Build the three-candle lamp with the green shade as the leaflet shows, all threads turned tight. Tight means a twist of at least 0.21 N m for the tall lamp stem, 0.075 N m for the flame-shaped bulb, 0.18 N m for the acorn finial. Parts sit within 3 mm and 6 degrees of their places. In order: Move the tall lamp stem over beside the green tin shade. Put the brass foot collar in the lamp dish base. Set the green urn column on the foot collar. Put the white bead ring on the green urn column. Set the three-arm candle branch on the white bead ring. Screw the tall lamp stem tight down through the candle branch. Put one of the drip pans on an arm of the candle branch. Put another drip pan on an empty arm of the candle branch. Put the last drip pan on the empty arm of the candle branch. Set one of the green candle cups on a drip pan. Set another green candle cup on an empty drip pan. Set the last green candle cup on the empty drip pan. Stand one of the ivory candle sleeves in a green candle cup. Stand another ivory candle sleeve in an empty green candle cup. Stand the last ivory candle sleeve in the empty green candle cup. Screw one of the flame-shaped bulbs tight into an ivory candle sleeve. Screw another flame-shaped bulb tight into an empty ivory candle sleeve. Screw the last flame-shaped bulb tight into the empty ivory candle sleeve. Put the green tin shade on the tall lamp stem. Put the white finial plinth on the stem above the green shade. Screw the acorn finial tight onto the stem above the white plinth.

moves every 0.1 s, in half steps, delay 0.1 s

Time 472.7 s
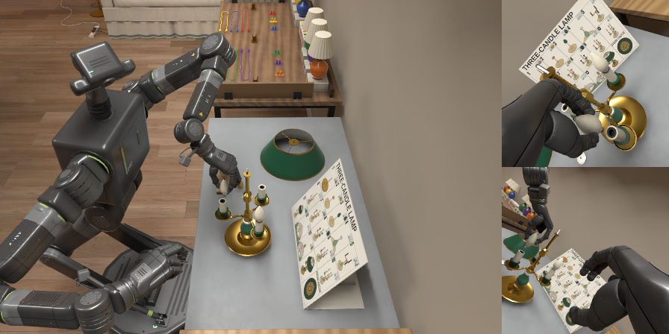C544 R452717385543576548551435557049t515515624i524579625m506578625r490540566l478539560e348710361 L478735471500600500402500521023t515474625i524437626m507436625r490457556l478458551e473658548

L495504498497500499500
L495504498497500499500
L495504498
L496504500498500501500
L496506500
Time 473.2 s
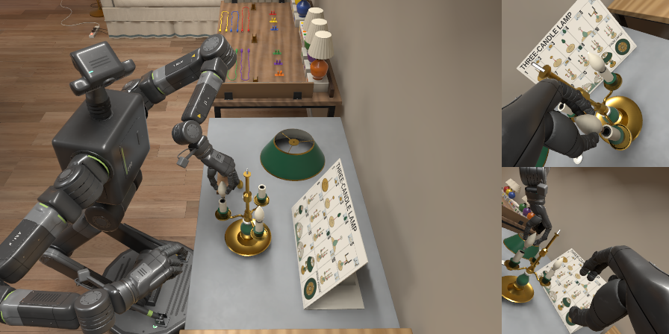C544 R452717385543576548551435557049t515515624i524579625m506578625r490540566l478539560e348710361 L477737470500600498402500521023t515474625i524437626m507436625r490457556l478458551e473659547

L496506500498500501500
L497506499497500499500
L498506501
L499508503
L501506502
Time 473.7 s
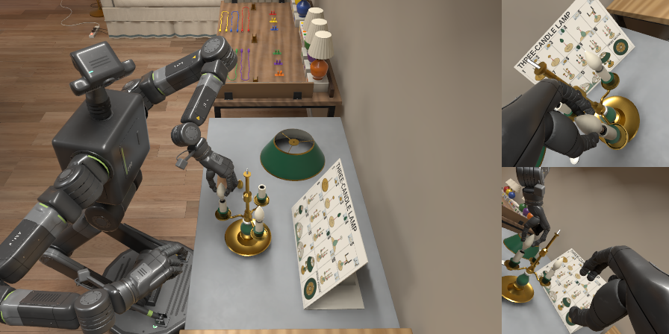C544 R452717385543576548551435557049t515515624i524579625m506578625r490540566l478539560e348710361 L476738469500600497402501521023t515474625i524437626m507436625r490457556l478458551e474660546

L501504502
L501502502
L501502502
L501502502
L501502502
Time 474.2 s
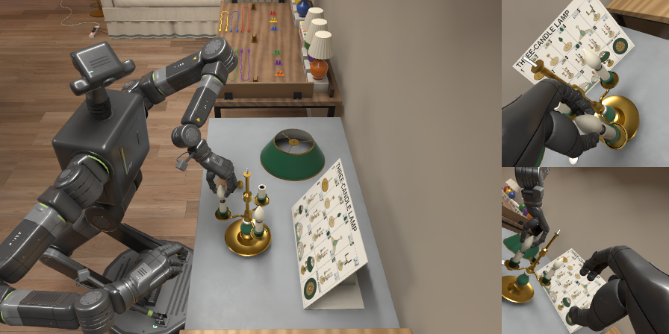C544 R452717385543576548551435557049t515515624i524579625m506578625r490540566l478539560e348710361 L476740469500600497402501521023t515474625i524437626m507436625r490457556l478458551e474661546

L501502502
L501502502
L501502502
L501502502
L501502502
